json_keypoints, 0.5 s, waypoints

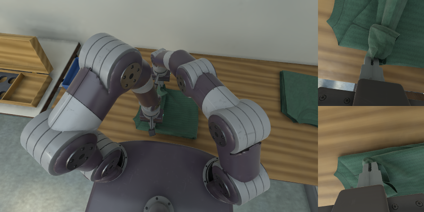R 510 71 98, 14 -1 -99, 1 -100 1, 4. L 273 78 98, 1 -1 -100, 1 -100 1, 3. Base. Head 8 62. Camera 6 10 794, 46 7 -88, 14 -99 0
{"right": {"points": [494.1, 71.7, 216.5, 510.4, 82.5, 97.5, 510.5, 58.8, 97.8]}, "left": {"points": [272.1, 78.5, 218.4, 272.9, 66.2, 98.5, 272.7, 89.2, 98.3]}, "base": [0.0, 0.0, 0.000], "head": [0.141, 1.082]}

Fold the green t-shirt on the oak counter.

{"right": {"points": [497.6, 88.7, 175.7, 510.4, 99.7, 56.4, 510.6, 78.4, 56.4]}, "left": {"points": [273.1, 97.7, 177.6, 273.9, 86.8, 57.6, 273.7, 107.4, 57.5]}, "base": [0.0, -0.2, 0.000]}
